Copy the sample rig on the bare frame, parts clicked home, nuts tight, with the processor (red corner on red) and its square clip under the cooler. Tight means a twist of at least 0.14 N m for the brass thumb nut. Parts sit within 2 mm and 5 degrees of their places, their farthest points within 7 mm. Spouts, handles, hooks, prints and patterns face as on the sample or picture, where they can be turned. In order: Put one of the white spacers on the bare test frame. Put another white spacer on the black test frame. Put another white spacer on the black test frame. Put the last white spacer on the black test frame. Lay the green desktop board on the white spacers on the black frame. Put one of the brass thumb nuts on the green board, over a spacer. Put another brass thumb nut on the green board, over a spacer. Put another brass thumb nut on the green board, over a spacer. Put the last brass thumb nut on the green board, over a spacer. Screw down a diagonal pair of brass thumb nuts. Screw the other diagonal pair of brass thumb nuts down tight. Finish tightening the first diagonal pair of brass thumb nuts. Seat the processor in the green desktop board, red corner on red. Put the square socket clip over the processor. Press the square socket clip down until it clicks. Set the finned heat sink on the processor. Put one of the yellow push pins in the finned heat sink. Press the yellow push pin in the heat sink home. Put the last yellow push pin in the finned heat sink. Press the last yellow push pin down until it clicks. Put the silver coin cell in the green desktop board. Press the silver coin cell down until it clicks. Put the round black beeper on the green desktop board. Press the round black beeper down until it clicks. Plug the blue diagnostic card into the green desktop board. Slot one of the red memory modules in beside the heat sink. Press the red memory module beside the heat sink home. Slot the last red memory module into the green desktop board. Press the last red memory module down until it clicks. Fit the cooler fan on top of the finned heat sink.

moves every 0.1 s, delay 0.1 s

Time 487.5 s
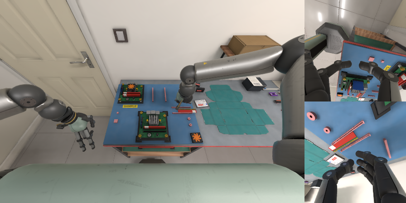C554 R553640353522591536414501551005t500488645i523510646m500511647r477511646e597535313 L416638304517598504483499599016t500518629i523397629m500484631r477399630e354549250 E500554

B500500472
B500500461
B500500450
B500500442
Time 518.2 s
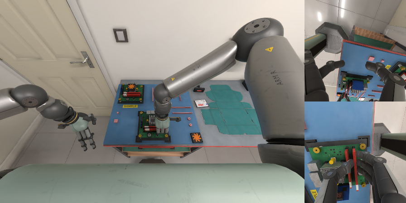C554 R515649309508600494500494400001t500490645i523508646m500508646r477508646e566530321 L417638304517598504483499599046t500533629i523397629m500469631r477398629e354549252 E500554

hold
R502499499
hold
hold
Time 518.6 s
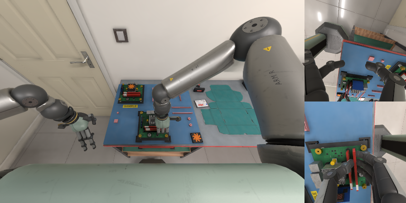C554 R515649309509599495500495400001t500490645i523508646m500508646r477508646e565530321 L417638304517598504483499599046t500533629i523397629m500469631r477398629e354549252 E500554

hold
R501500499
R502501500500501500500
R501503500500501499500
R500504499
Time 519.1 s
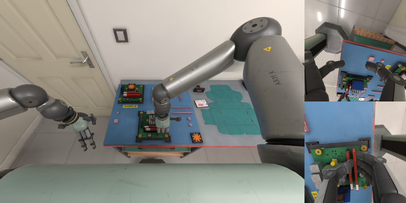C554 R516649309510599495499495400001t500490645i523508646m500508646r477508646e565530321 L417638304517598504483499599046t500533629i523397629m500469631r477398629e354549252 E500554

R499503498
R499501498
R499500497
R498500497
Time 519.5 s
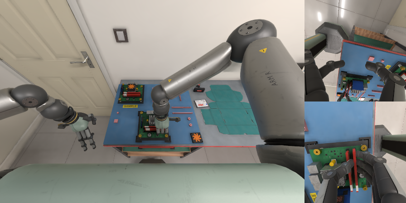C554 R515650309510599495499495400001t500489645i523509646m500508646r477508646e563531321 L417638304517598504483499599046t500533629i523397629m500469631r477398629e354549252 E500554

R498500497i500488495r500490496
R498500498
R498501499
R499501500
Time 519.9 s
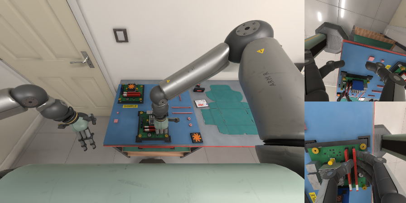C554 R514651308510599495499495400001t500490645i523509646m500508646r477508646e562532322 L417638304517598504483499599046t500533629i523397629m500469631r477398629e354549252 E500554

R499501500501500500500
R499501499
R500502499501500502500
R502502499
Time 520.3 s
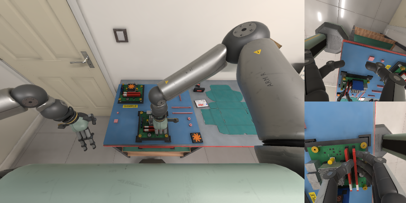C554 R513652309510599496499496400001t500490645i523508646m500508646r477508646e561532322 L417638304517598504483499599046t500533629i523397629m500469631r477398629e354549252 E500554

hold
hold
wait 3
Rt500510496i500494497m500495498r500494498
Rt500501500i500499500m500499500r500499500
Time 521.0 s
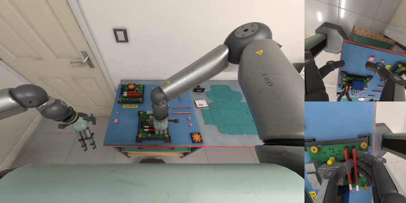C554 R513652309509600496499496400001t500490645i523508646m500508646r477508646e563533322 L417638304517598504483499599046t500533629i523397629m500469631r477398629e354549252 E500554

Rt500499500i500501500m500501500r500501500
hold
Rt500499500i500501500m500501500r500501500
Rt500498500r500501500
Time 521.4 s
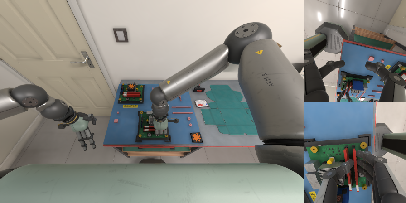C554 R513652309509600496499496400004t500489645i523511647m500510647r477510647e562533322 L417638304517598504483499599046t500533629i523397629m500469631r477398629e354549252 E500554

Rt500495500i500503500m500503500r500503500
Ri500503499m500503499r500503499
Rt500494500
R501500500500500501500i500501500r500501500
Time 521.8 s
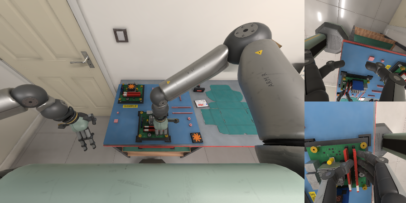C554 R513652308509600496500496400008t500487644i523513646m500513646r477513646e562533322 L417638304517598504483499599046t500533629i523397629m500469631r477398629e354549252 E500554

R501498500t500494501
R501495500
R501491501t500494502
R501488500
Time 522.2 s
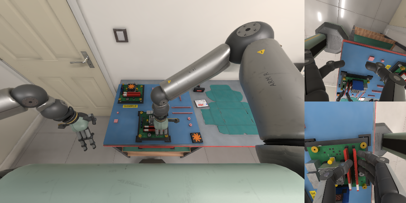C554 R513651309508600496500496400012t500484644i523514647m500514646r477514646e563532322 L417638304517598504483499599046t500533629i523397629m500469631r477398629e354549252 E500554

R501489499t500500501
Rt500503500m500500501
Rr500501500
Ri500501500
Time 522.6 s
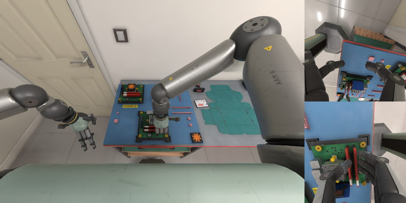C554 R513648309508600496500496400014t500483645i523514647m500514646r477514646e564530321 L417638304517598504483499599046t500533629i523397629m500469631r477398629e354549252 E500554

Rt500501500
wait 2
R499499498500494499500t500503500i500497500m500497500r500497500e490496499
R497499498500486498500t500504499i500497499m500497499r500498500
R494499498501473496500t500513494i500492497m500492497r500493497
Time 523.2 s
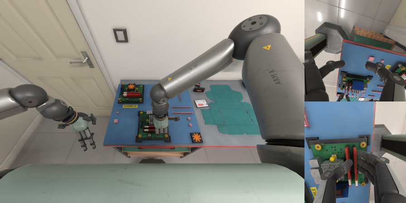C554 R513647309509600496506496400010t500485645i523513647m500513647r477513646e563529321 L417638304517598504483499599046t500533629i523397629m500469631r477398629e354548252 E500554

R492500498502462495500t500502500i500498500m500499500r500498500
R491500497502455494500t500506498i500497499m500497499r500497499
R491499497503451494500t500495503i500502502m500502502r500502502e459488492
R491499496505449495500t500497502i500501501m500502501r500501501e463490491
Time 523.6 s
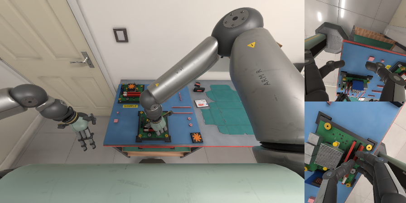C554 R509647308517598506559495420000t500491643i523509646m500509646r477510646e550526320 L417638304517598504483499599046t500533629i523397629m500469631r477398629e354549252 E500554

R491499496506451496500t500496502m500502501e477501496
R492500497506455497500e489508500
R493500498505462498500e497512503
R496501498504471499500e499509502
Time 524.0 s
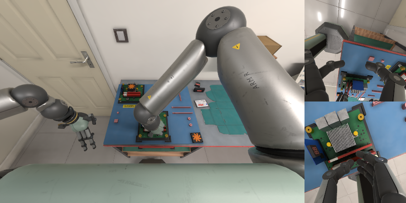C554 R505647308512596525597494476005t500488645i523511647m500511647r477511647e539525318 L417638304517598504483499599046t500533629i523397629m500469631r477398629e354548252 E500554

R497501499503481500500e498504500
R499504499502491500500
R501507500
R502507501500500500500
